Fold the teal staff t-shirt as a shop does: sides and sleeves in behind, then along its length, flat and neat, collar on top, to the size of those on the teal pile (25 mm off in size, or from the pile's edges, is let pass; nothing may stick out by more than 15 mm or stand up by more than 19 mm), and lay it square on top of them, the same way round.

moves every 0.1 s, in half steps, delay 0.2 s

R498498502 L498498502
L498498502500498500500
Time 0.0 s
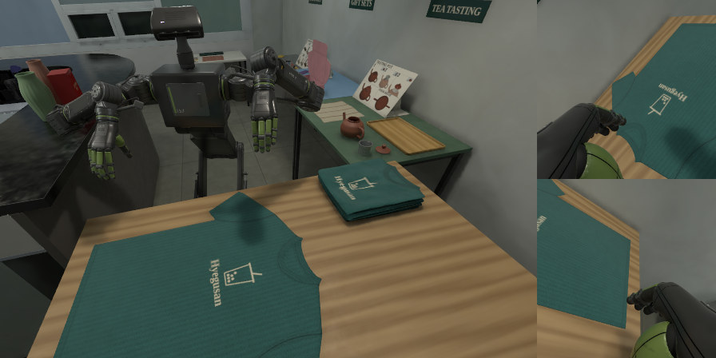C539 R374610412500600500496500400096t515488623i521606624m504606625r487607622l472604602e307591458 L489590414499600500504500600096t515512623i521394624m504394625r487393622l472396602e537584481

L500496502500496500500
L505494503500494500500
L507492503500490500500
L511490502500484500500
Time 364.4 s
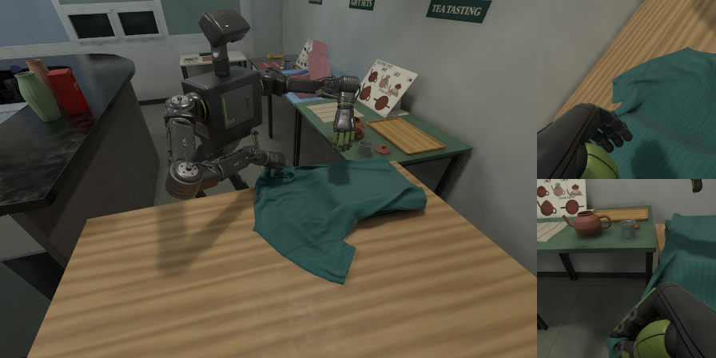C539 R502655477495576565600500508000t513536625i523546624m504549626r487547622l473549609e436604382 L561621452500600500521500598046t515484624i521423625m504423625r488423622l472421609e569597546

R497508505502500500500
R497506505502500500500
R496502503502500500500
hold
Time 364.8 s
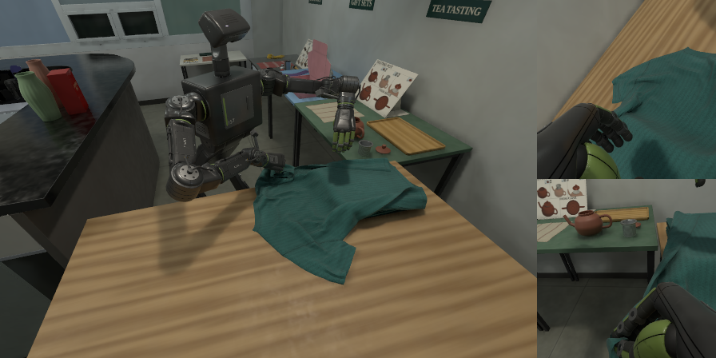C539 R501657478494575566600500508000t513536625i523546624m504549626r487547622l473549609e436606383 L561621452500600500521500598046t515484624i521423625m504423625r488423622l472421609e569597546

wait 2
Rt504521493i497492497m500494497
Rt503510496i499502500m500504499r499509502l497508502
Rt502489500i500520503m499520501r499524502l496523503
Rt502473500i500532501m500531502r500533501l499531501
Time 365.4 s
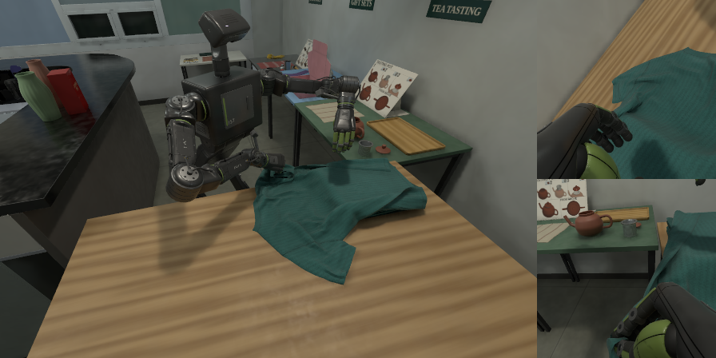C539 R501657478495574567600500508000t513536625i522548625m504549626r487547622l473549609e435606383 L561621452500600500521500598046t515484624i521423625m504423625r488423622l472421609e569597546

Rt501470500i500531500m500530500r500527499l502526498
Rt500482499i498518498m501517498r501514498
Ri499508499r501506498l502508498
Rl501504499
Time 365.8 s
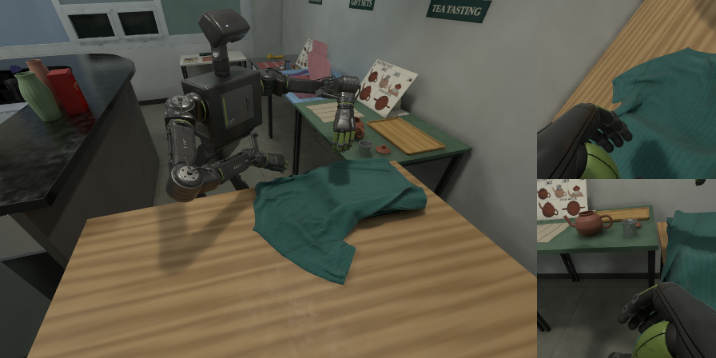C539 R501657478495574567600500508053t515512625i522580626m504581627r486581623l471582611e435606383 L561621452500600500521500598046t515484624i521423625m504423625r488423622l472421609e569597546

hold
hold
hold
hold
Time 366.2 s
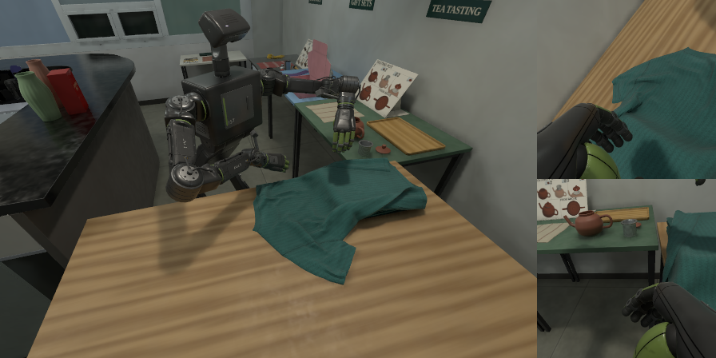C539 R501657478495574567600500508060t515509624i521584626m504584625r487585621l472587609e435606383 L561621452500600500521500598046t515484624i521423625m504423625r488423622l472421609e569597546

hold
hold
hold
hold
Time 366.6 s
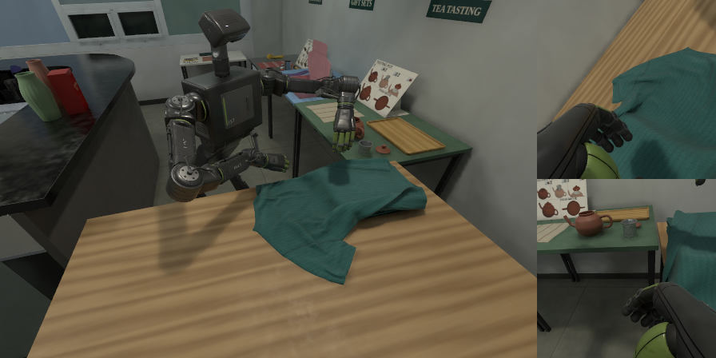C539 R501657478495574567600500508060t515509624i521584626m504584625r487585621l472587609e435606383 L561621452500600500521500598046t515484624i521423625m504423625r488423622l472421609e569597546

hold
hold
hold
hold
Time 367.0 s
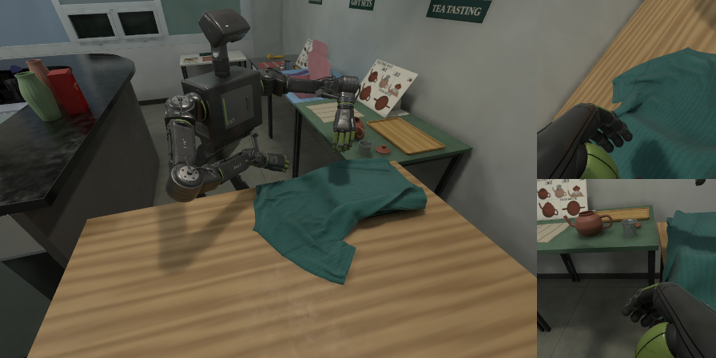C539 R501657478495574567600500508060t515509624i521584626m504584625r487585621l472587609e435606383 L561621452500600500521500598046t515484624i521423625m504423625r488423622l472421609e569597546

hold
hold
hold
hold
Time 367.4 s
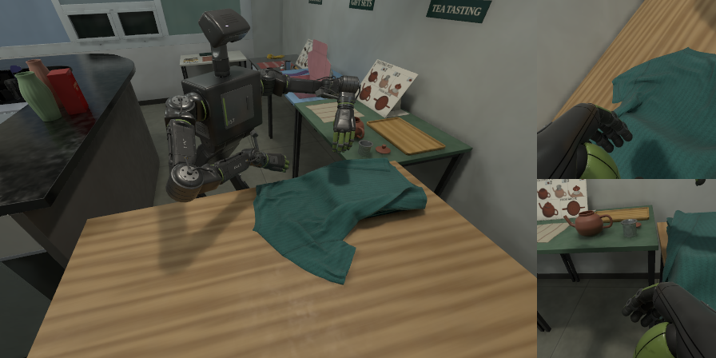C539 R501657478495574567600500508060t515509624i521584626m504584625r487585621l472587609e435606383 L561621452500600500521500598046t515484624i521423625m504423625r488423622l472421609e569597546

hold
hold
hold
hold
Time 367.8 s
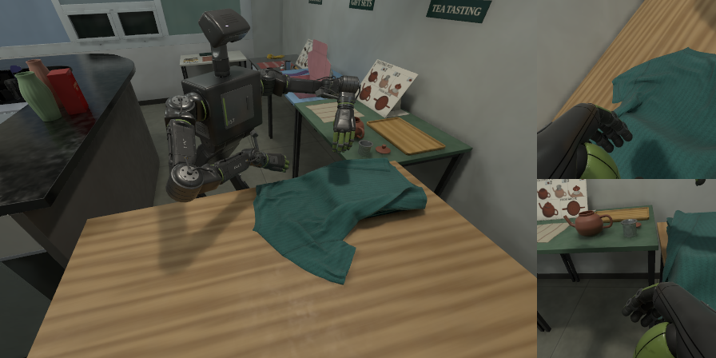C539 R501657478495574567600500508060t515509624i521584626m504584625r487585621l472587609e435606383 L561621452500600500521500598046t515484624i521423625m504423625r488423622l472421609e569597546

hold
hold
hold
hold
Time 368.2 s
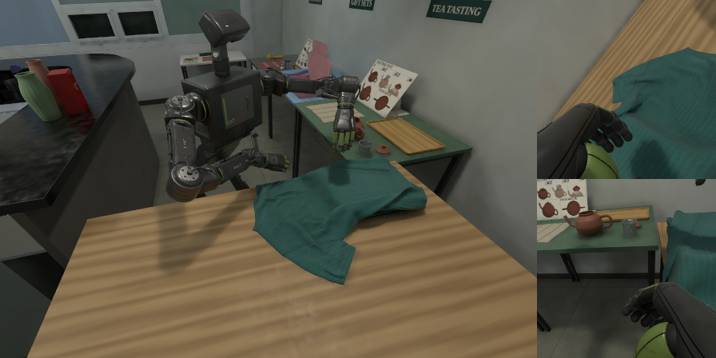C539 R501657478495574567600500508060t515509624i521584626m504584625r487585621l472587609e435606383 L561621452500600500521500598046t515484624i521423625m504423625r488423622l472421609e569597546

hold
hold
R496490499494500499500t500505500i500496500m500495500r500495500l500495500
R495478493487502498500
R494472491484502499500i500496500
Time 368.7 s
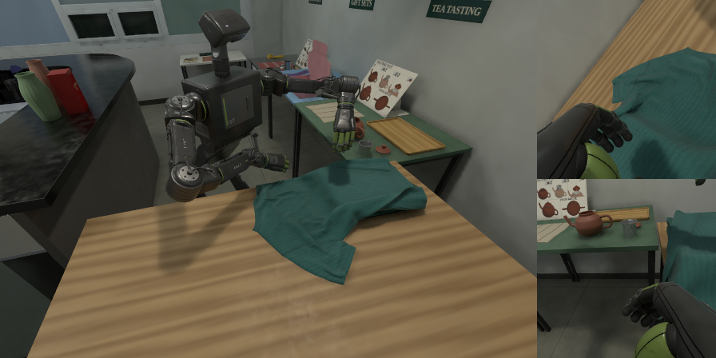C539 R501657478494575566600500508060t515509624i521584626m504584625r487584621l472587609e436606383 L561621452500600500521500598046t515484624i521423625m504423625r488423622l472421609e569597546

R494470489482502499500t500506500m500499500
R492468487477502498500t500500501
R491468483475504498500t500500501
R493472481473504499500t500499500e522452498
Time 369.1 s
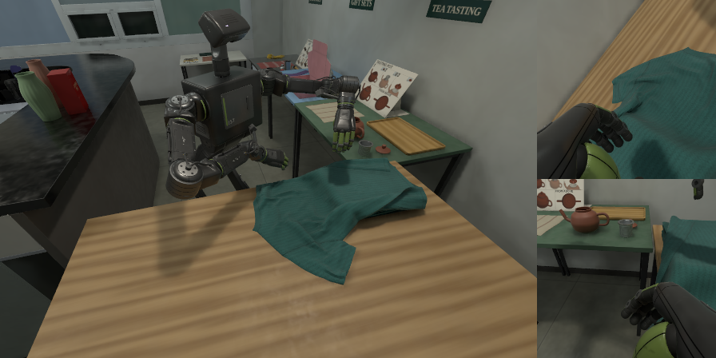C539 R500652475496583556600500506049t515516624i521580626m504579625r488580621l472582609e437600382 L561621452500600500521500598046t515484624i521423625m504423625r488423622l472421609e569597546

R492476479474502501500e525448502
R490478477472502501500 Le501494504
R490478475472500501500
R491480475472500503500
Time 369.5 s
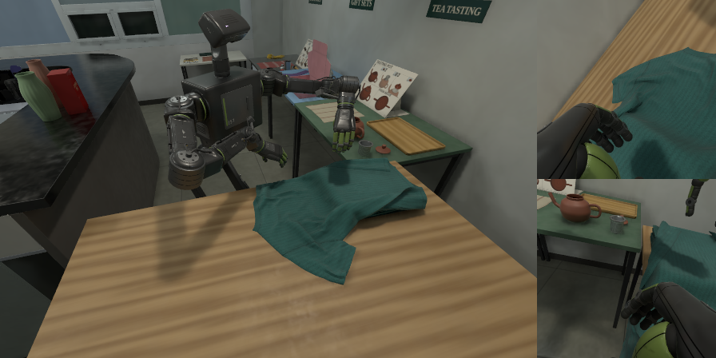C539 R499647469498592538600501504050t515515624i521580626m504579625r488580621l472582609e442590382 L561621452499600500521500598046t515484624i521423625m504423625r488423622l472421609e570597547

R491484475472500505500
R493488475474502505500
R495490474477502506500
R494494479481500505500
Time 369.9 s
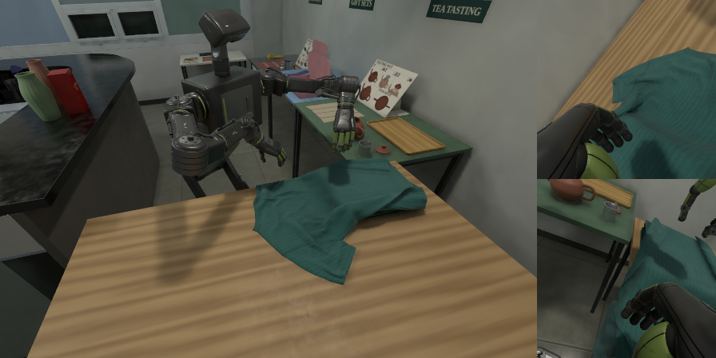C539 R497643463496598518600503503050t515515624i521580626m504579625r488580621l472582609e446580383 L561621452500600500521500598046t515484624i521423625m504423625r488423622l472421609e570596547

R495496483484500503500
R496496489490500502500
hold
hold
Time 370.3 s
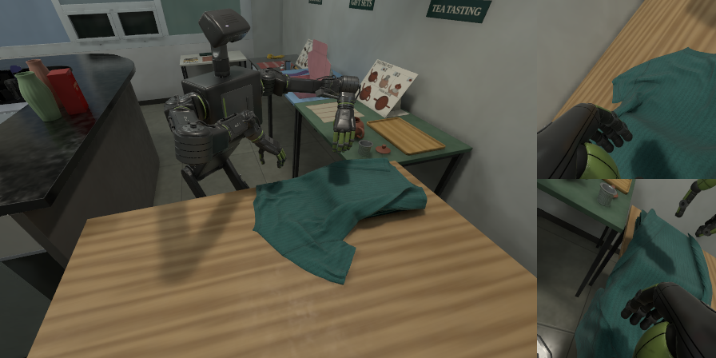C539 R496642458493600504600507502050t515515624i521580626m504579625r488580621l472582609e448575385 L561621452499600500521500598046t515484624i521423625m504423625r488423622l472421609e570596547

hold
R496500501 B498501497
B493505487
B486510473
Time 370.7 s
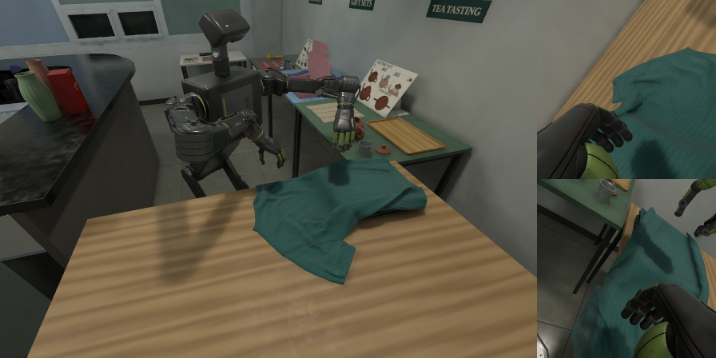C539 R496642458493600504600507502050t515515624i521580626m504579625r488580621l472582609e448575385 L561621452499600500522500598046t515484624i521423625m504423625r488423622l472421609e570596547

B479516460
B473521449
B468525439
B465528432
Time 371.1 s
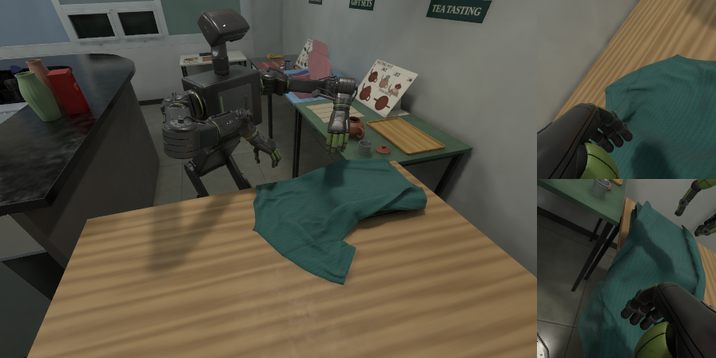C539 R488642463493600505599507490050t515515624i521580626m504579625r488580621l472582609e433575396 L552621450500600500533500595046t515484624i521423625m504423625r488423622l472421609e572596543

B463530428
B463530427
B464529428
B466528433
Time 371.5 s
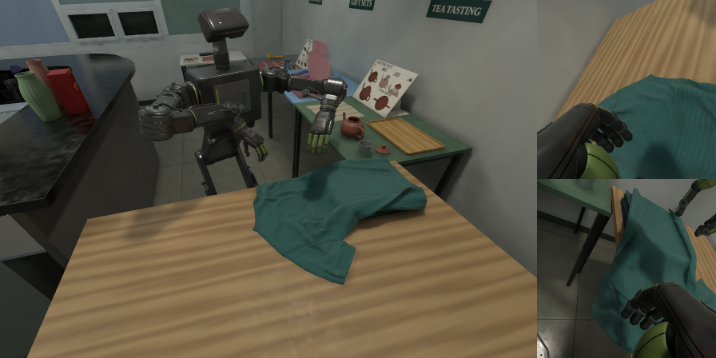C539 R476642475495600506595507469050t515515624i521580626m504579625r488580621l472582609e408575422 L536621449500600500552500585046t515484624i521423625m504423625r488423622l472421609e575596535

B469525440
B474520449
B479515460
B486511473
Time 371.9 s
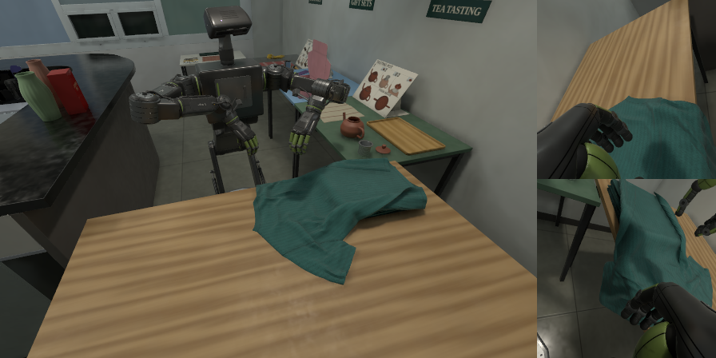C539 R469642488496600506587507452050t515515624i521580626m504579625r488580621l472582609e391575449 L522621452500600500567500574046t515484624i521423625m504423625r488423622l472421609e577596528

B493505488
hold
hold
hold
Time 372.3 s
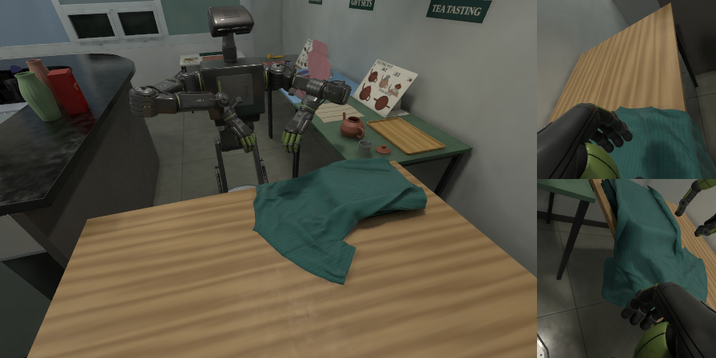C539 R467642492496600507585507447050t515515624i521580626m504579625r488580621l472582609e387575456 L519621452500600500571500571046t515484624i521423625m504423625r488423622l472421609e577596526

hold
hold
R499500504 L499500504
R498510500e498512500 L498510500e500512498
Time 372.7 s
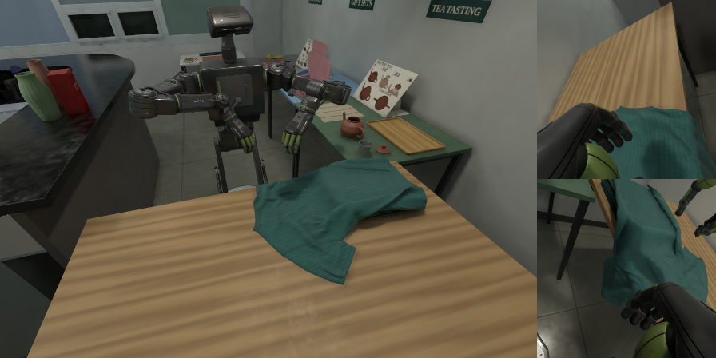C539 R467642491496600507585507448050t515515624i521580626m504579625r488580621l472582609e387575456 L519621452500600500571500571046t515484624i521423625m504423625r488423622l472421609e577596527

R498526500e498528500 L496526501e499528496
R498540500e498542500 L496540501e500544498
R498548500e500550500 L498546500e500550498
R498554502e500556498 L498552502e500550500
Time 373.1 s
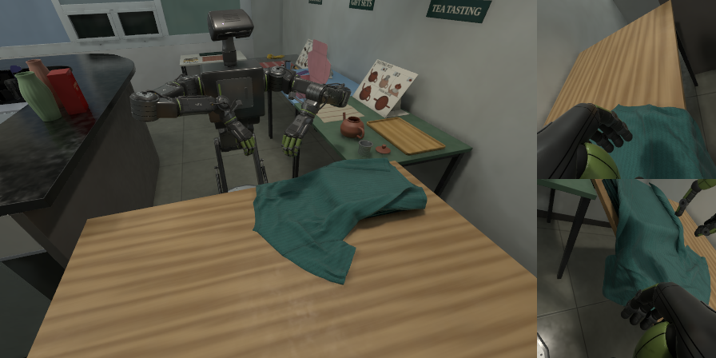C539 R467648491496600507585507448050t515515624i521580626m504579625r488580621l472582609e387581456 L518627452500600500571500571046t515484624i521423625m504423625r488423622l472421609e577602527

R498552502e500554498 L498552502e500550502
R498546500e500546500 L498546502e500546500
R498538500e498540500 L498536500e500542498
R498526500e498530502 L498526500e499536496
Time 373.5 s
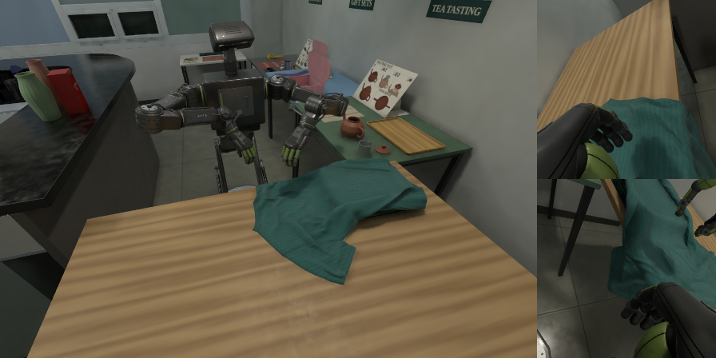C539 R467660491496600507585507448050t515515624i521580626m504579625r488580621l472582609e387593456 L519639452500600500571500571046t515484624i521423625m504423625r488423622l472421609e577613527

R498510502 Le500522498
R498500502
hold
hold
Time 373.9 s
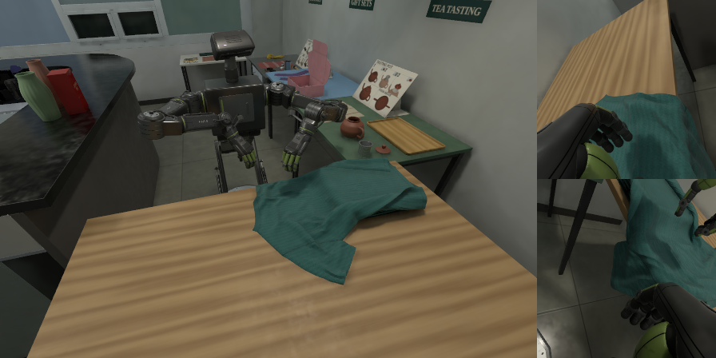C539 R467663491496600507585507447050t515515624i521580626m504579625r488580621l472582609e387596456 L519642452500600500571500571046t515484624i521423625m504423625r488423622l472421609e577618526

hold
R501508496498498498500t500495500i500504500m500505500r500505500l500504500 L503494504
R506516491495496497500t500485500i500515500m500515500r500515500l500512498 L507488505
R508518490493494497500 L511486506
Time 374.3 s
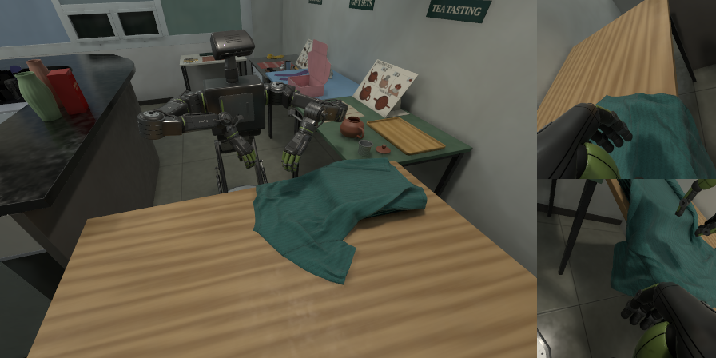C539 R467664491496600506585506448052t515514624i521580626m504580625r487581621l472583609e387597456 L519642452500600500571500571046t515484624i521423625m504423625r488423622l472421609e577618527

R508518490491494497500t500490500 L513484506
R508518490491494497500 L513482506500502500500
R510518488491492496500 L513482506
R510520488493492495500 L516482507
